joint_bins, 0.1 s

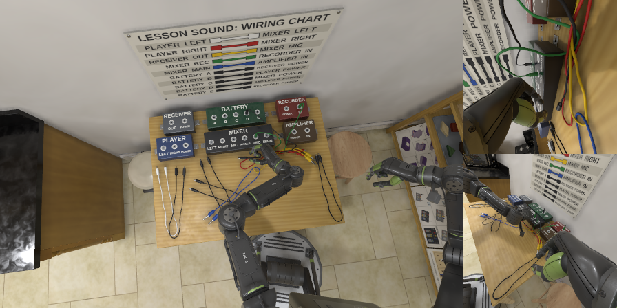R joints 61 35 -36 90 90 -87 2, 496 -116 1077, -32 28 -90, 65 76 1, 6, tips 15 32 124, 15 62 126, 6 43 74, -10 40 66, -22 39 60. L joints 63 29 -87 80 10 -98 47, 572 301 883, -10 78 -61, -99 -15 -3, 5, tips 15 -32 124, 16 -61 126, 6 -44 75, -10 -40 66, -21 -39 59. Torso joints 460. Base. Camera 337 359 1965, 21 3 -98, 13 -99 0

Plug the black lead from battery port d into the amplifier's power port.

128 128 128 128 128 128 128 15 128 128 128 128 128 128 128 128 128 128 128 128 128 128 128 127 127 128 127 127 129 129 14 128 128 128 128 128 128 128 128 128 128 128 128 128 128 128 128 128 128 128
